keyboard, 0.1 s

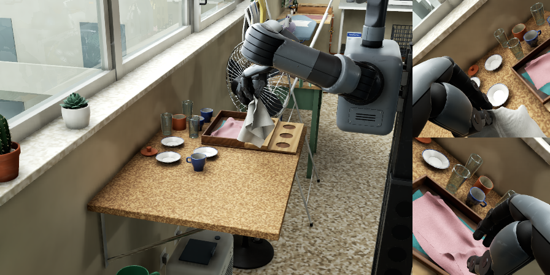R 175 652 1951, 0 100 -3, -97 1 22, 23, tips 17 27 123, 25 67 125, 6 67 125, -14 67 121. L 168 538 1669, 1 100 4, 94 0 -33, 0, tips 17 -37 123, 24 -51 125, 6 -52 125, -13 -47 121. Base. Camera 794, 0 39 92, 100 0 0

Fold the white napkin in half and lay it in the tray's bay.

R> d2 s8 L> a1 f5 s10
